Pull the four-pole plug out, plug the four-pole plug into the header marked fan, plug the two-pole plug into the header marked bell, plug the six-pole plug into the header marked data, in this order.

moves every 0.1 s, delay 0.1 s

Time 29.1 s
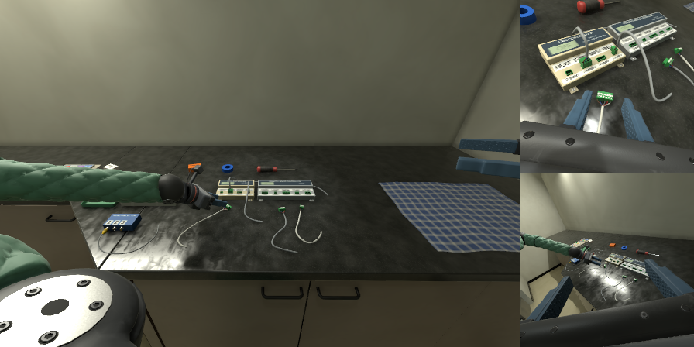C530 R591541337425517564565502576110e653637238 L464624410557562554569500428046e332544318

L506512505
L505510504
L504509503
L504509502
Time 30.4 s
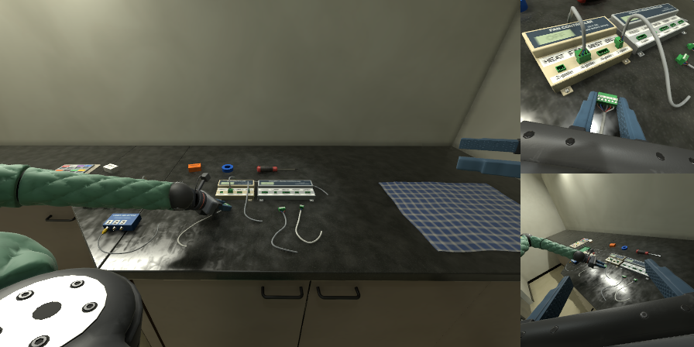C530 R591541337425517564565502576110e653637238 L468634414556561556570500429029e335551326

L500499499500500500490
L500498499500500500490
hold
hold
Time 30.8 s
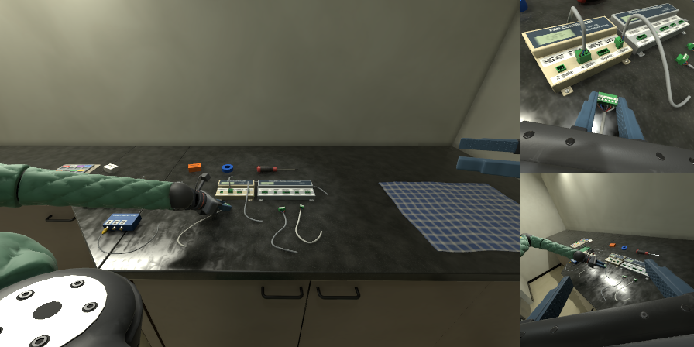C530 R591541337425517564565502576110e653637238 L468634414556561555570500429029e335551326

hold
hold
L500488498
L501476499499500500500
L503467500494499501500e502492502
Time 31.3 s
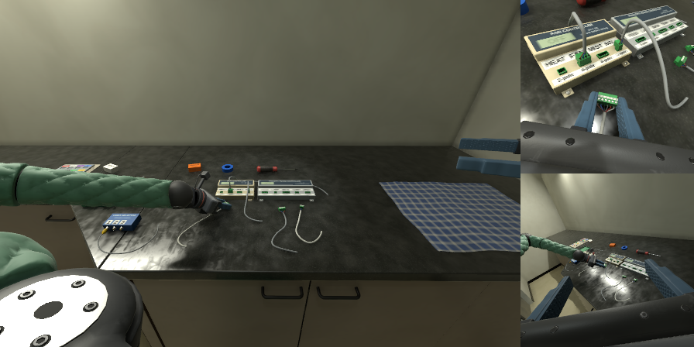C530 R591541337425518564565502576110e653637237 L468631414556561555570500429029e335551325

L505462501489498502500
L508460502485498502500
L509461502482497502500
L512465502481497502500
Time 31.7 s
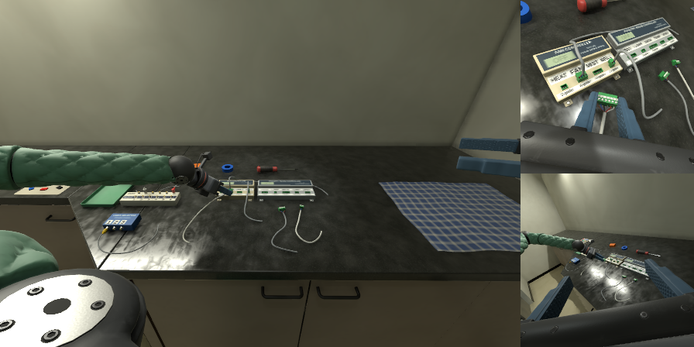C530 R591541337425517564565502576110e653637238 L470616415553571545572490431029e335546326

L515470503481497502500
L520480504481496503500
L523490505481495505500
L525496506482495506500
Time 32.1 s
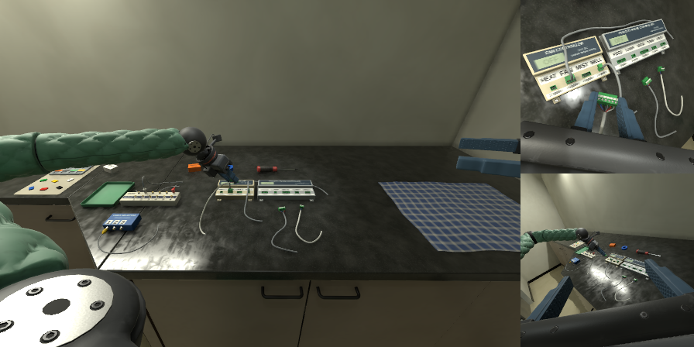C530 R591541337425518564565502576110e653637238 L477606417548583527576475440029e340549336

L527497507482495506500
L527498507482495506500
L528499507483495506500
L530499508483495507500
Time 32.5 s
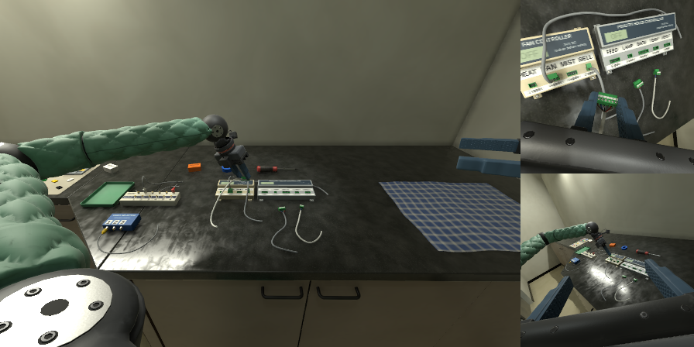C530 R590541337425518564565502576110e653637237 L487605420540592506583467454029e353558353

L531501508483494508500e549521545
L532502508483494509500
L533502509484494509500
L534503508485495510500
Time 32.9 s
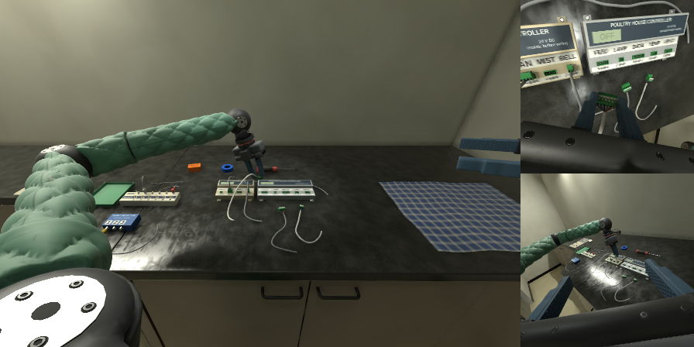C530 R590541337425518564565502576110e652637237 L500607424529594486589467469029e371567370

L534503509485495510500
L534504509485494510500
L533506508485494511500
L531507507485495511500e558509525
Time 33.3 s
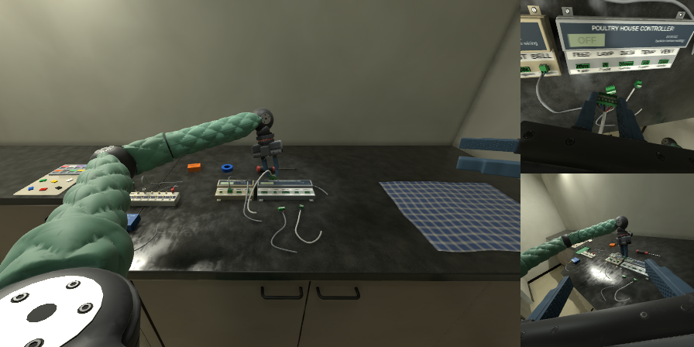C530 R590541337425518564565502576110e652636237 L514609429518592466596475484029e392573384

L529509507485495511500
L522513506486495512500
L515517503487495512500
L509518501490496510500
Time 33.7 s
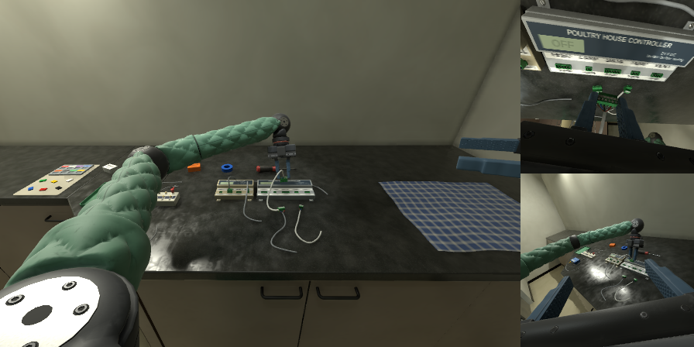C530 R590541337425517564565502576110e652636237 L524614432506585448599490495029e412576392

L505517500492497508500
L502516500495498506500
L501513499497499503500
L501509498
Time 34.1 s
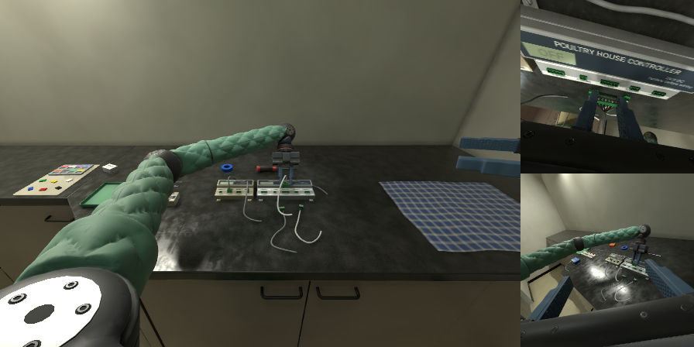C530 R590541336425518564565502576110e652636237 L526622432500579439600500499029e421580394

L501504499
hold
L500499499
hold
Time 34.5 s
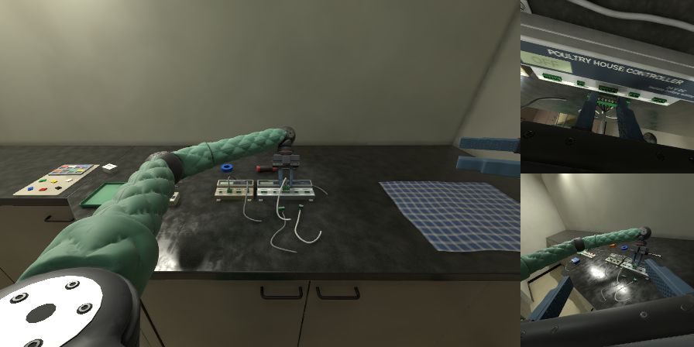C530 R590541336425517564565502576110e652636237 L527624433500579438600500499029e422582394

L500498498
L500498498
L500499498500500501500
L499501498
L500502498
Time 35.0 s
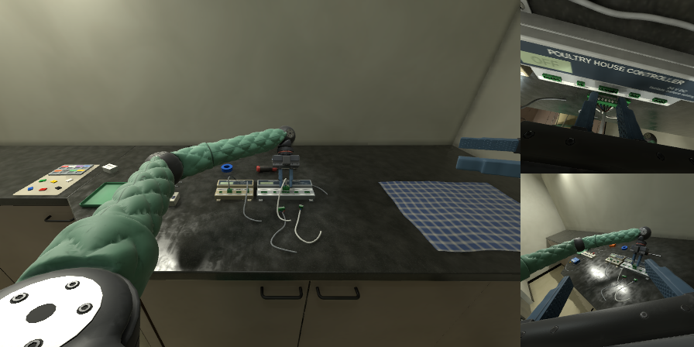C530 R590541337425517564565502576110e652636237 L526625432499579438600501499029e422582394

L500502498
L500502499
L500502499
L500502498
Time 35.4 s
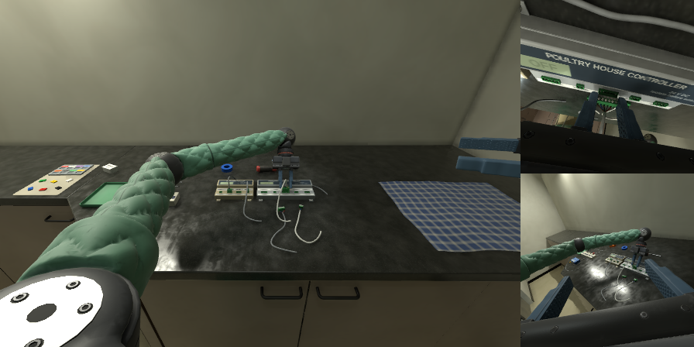C530 R590541337425517564565502576110e652636237 L526626432499579438600501499029e422582394

L500502498
L500502498
hold
hold
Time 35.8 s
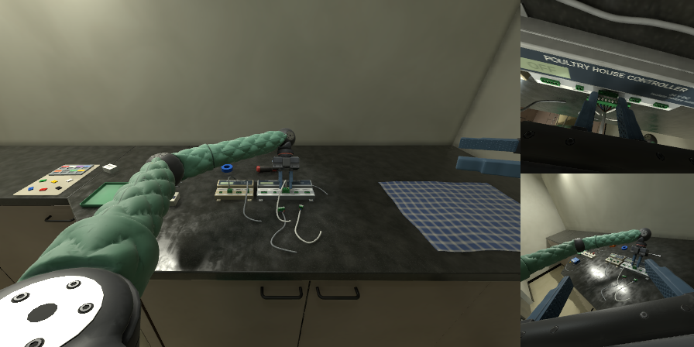C530 R590541337425517564565502576110e652636237 L526627433499578438600501499029e423583394

L500502497
L500504496
L500505495
hold
L500502497
L500499498500499500510
L500498499500499500506
Le508500502
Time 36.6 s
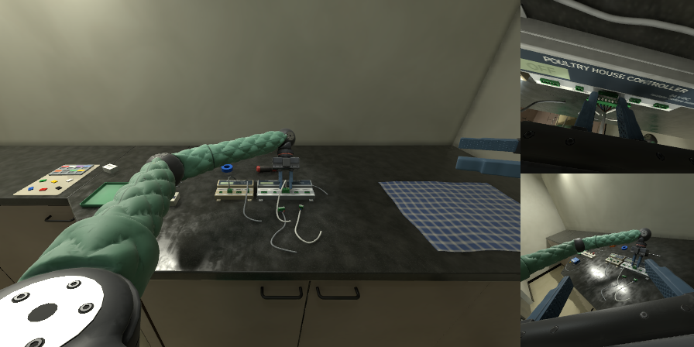C530 R590541337425517564565502576110e652636237 L526627433499578438600501499029e423583394

L500498498
L500497497
L500494496
L500490495
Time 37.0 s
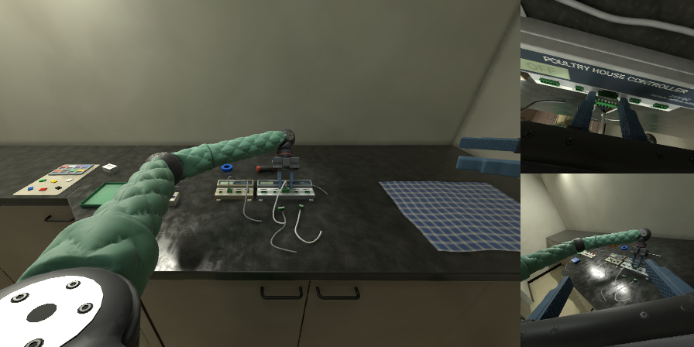C530 R590541337425517564565502576110e652636237 L526627432499578438600501500035e422582393

L500489495
L500491496501500500500
L500494497
hold
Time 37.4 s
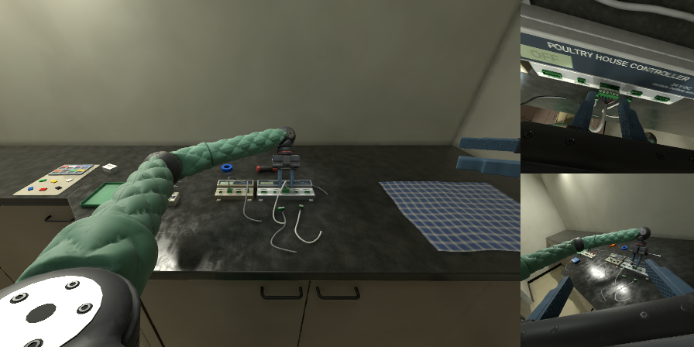C530 R590541337425517564565502576110e652636237 L526624431499579438600501500035e421581393

hold
L500498499500500500489
hold
hold
hold
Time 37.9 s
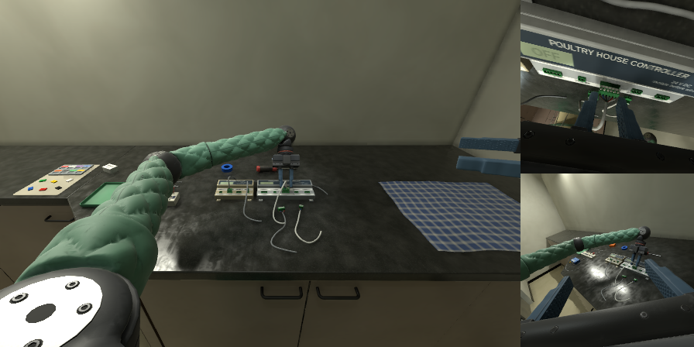C530 R590541337425517564565502576110e652636237 L526623431499579438600501500024e421581393

L500499498
L500502497
L500504497
L500505496
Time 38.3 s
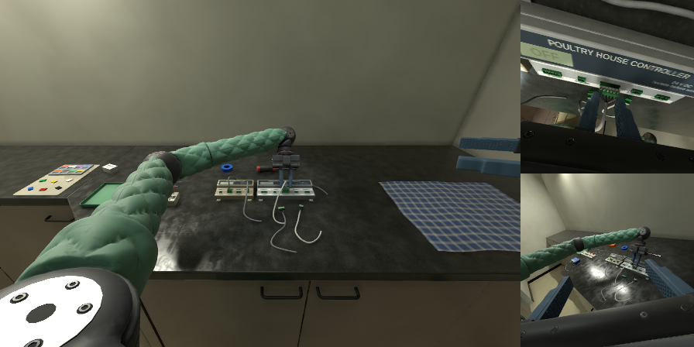C530 R590541337425517564565502576110e652636237 L526624431500579439600500500024e421582393

L500506494
L500508493499500500500
L500511493
L500514492
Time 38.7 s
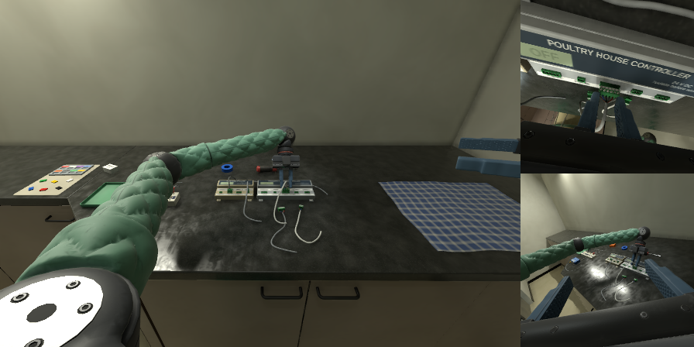C530 R590541337425517564565502576110e652636237 L527624431500579438600500500024e421582394

L500515492500501501500
L500516491
L500514492
hold
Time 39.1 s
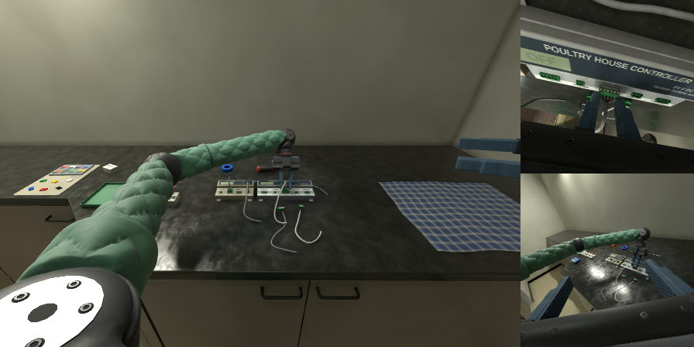C530 R590541337425517564565502576110e652637237 L527626431500579439600500500024e421583394

L500510493
L500505496e506501501
L500500497500500500520
L500496498500500500500
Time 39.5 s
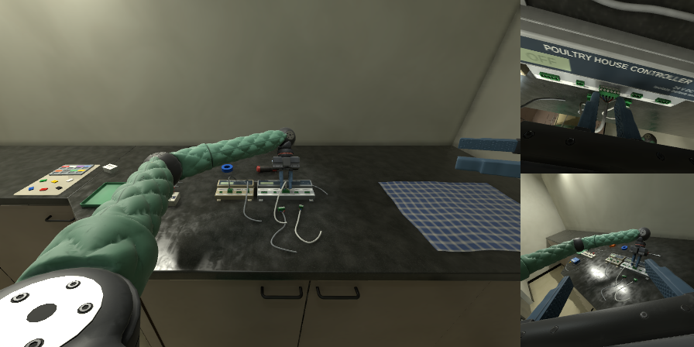C530 R590541337425517564565502576110e652636237 L527625431500579438600500500024e421582394

L500494499
L500494499
hold
hold
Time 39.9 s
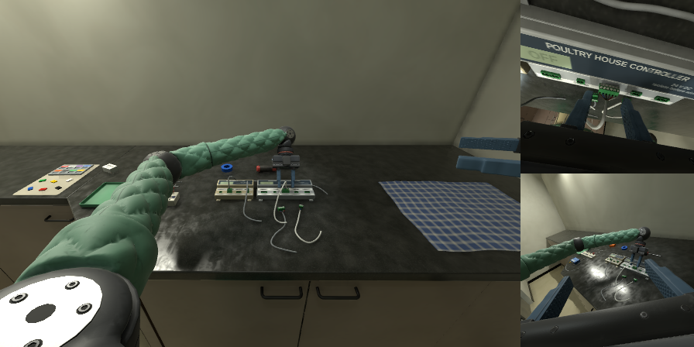C530 R590541337425517564565502576110e652636237 L526624431500579438600500500044e421581393

hold
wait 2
L500488502
L500477505e512488505
L501469508501500500500e512477506
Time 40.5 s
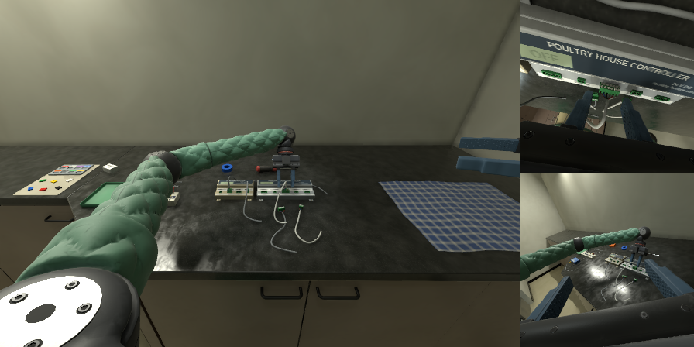C530 R590541337425517564565502576110e652636237 L526623431500579438600500500044e421581393

L500467509503500500540e512478506
L500467508508500500540
L500470506513500500540
L500472504516500500540
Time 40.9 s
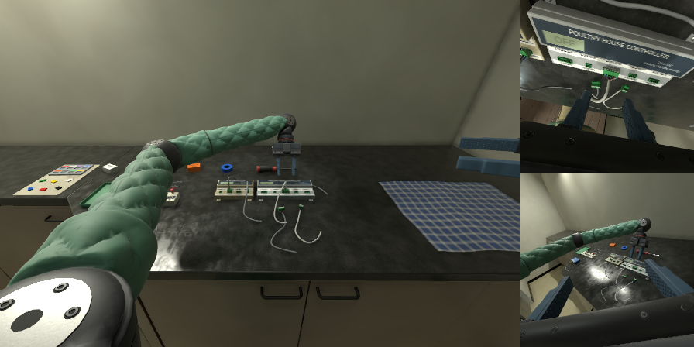C530 R590541336425517564565502576110e652636237 L526610435500582442600500500059e421572395

L500473503518500500530
L500475502518500500500
L501476502517500500500
L501482502513500500500
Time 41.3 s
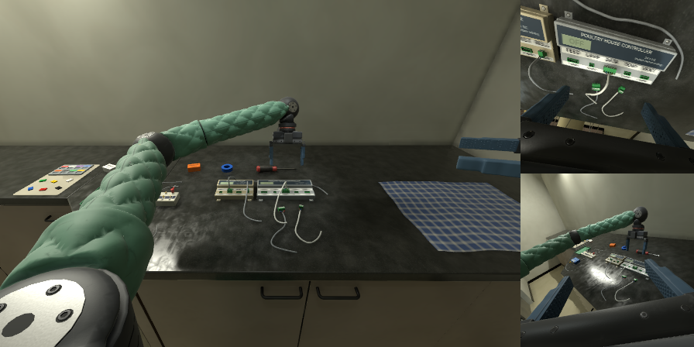C530 R590541336425517564565502576110e652636237 L526600437500593464600500500110e417566394

L501486501509500500500
L500493500
hold
hold
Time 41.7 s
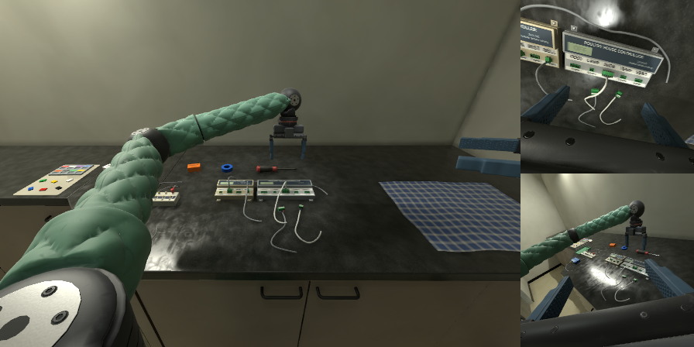C530 R590541337425517564565502576110e652636237 L527595438499597477600501500110e415563394

hold
hold
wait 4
L500498498501500500500
hold
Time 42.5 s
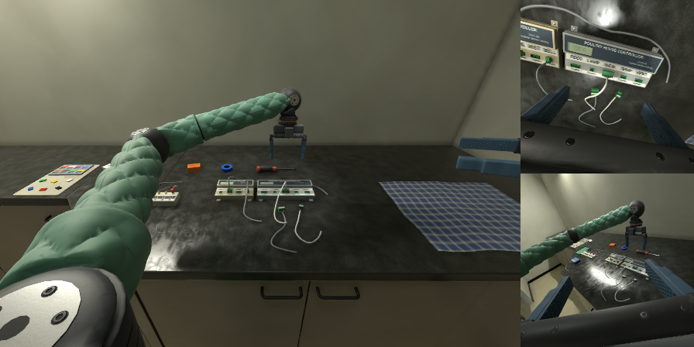C530 R590541337425517564565502576110e652636237 L526595438499597477600501500110e415563394

hold
hold
hold
hold
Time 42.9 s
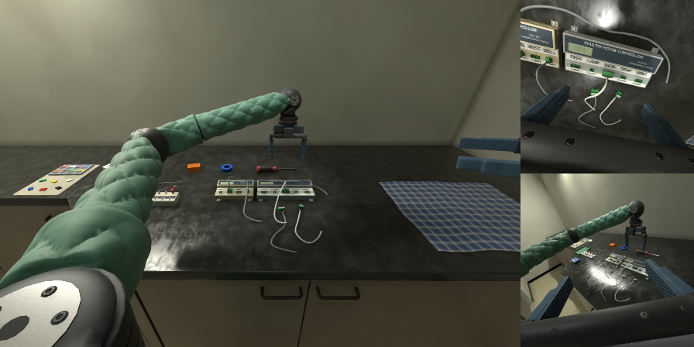C530 R590541337425517564565502576110e652636237 L526595438499597478600501500110e415563394

hold
hold
hold
hold
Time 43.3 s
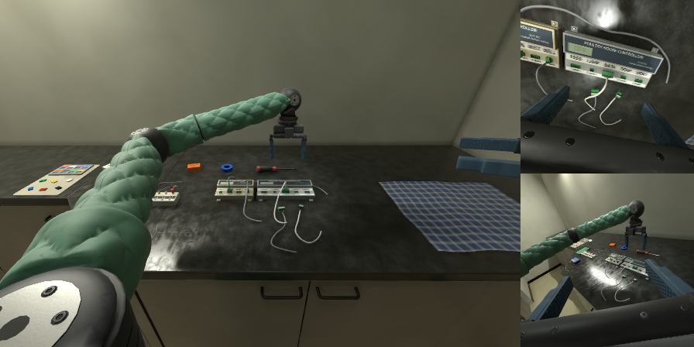C530 R590541337425517564565502576110e652636237 L526595438499597478600501500110e415563394

done
